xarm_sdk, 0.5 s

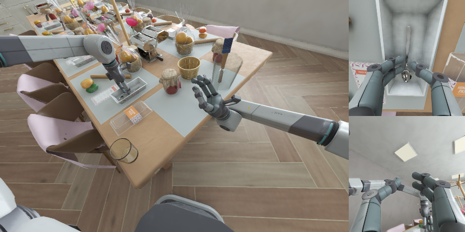R 554 50 958, -5 60 80, 100 4 3, 22, tips 0 -20 145, 12 19 147, -12 19 147. L 653 438 777, 0 0 -100, -54 -84 0, 11, tips 0 15 145, 12 -13 147, -12 -13 147. Camera 275 25 1210, 51 22 -83, 25 -96 -10
right.set_servo_cartesian([554.0, 49.7, 958.4, 2.0, -37.1, -88.7])
right.set_gripper_position(146)
right.move_thumb(0.0, -20.1, 145.3)
right.move_index(11.5, 18.7, 146.5)
right.move_middle(-11.5, 18.6, 146.6)
left.set_servo_cartesian([652.8, 438.4, 777.4, -179.9, -0.2, -32.4])
left.set_gripper_position(74)
left.move_thumb(0.0, 15.0, 145.3)
left.move_index(11.5, -13.0, 146.7)
left.move_middle(-11.5, -13.1, 146.6)

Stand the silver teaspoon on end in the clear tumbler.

right.set_servo_cartesian([554.1, 49.6, 958.3, 2.0, -37.1, -88.7])
right.set_gripper_position(150)
right.move_thumb(0.0, -20.4, 145.4)
right.move_index(11.5, 19.0, 146.6)
right.move_middle(-11.5, 19.0, 146.7)
left.set_servo_cartesian([653.3, 437.6, 769.3, -180.0, -0.2, -32.4])
left.set_gripper_position(0)
left.move_thumb(0.0, 9.7, 145.4)
left.move_index(11.5, -7.3, 146.0)
left.move_middle(-11.5, -6.4, 146.7)
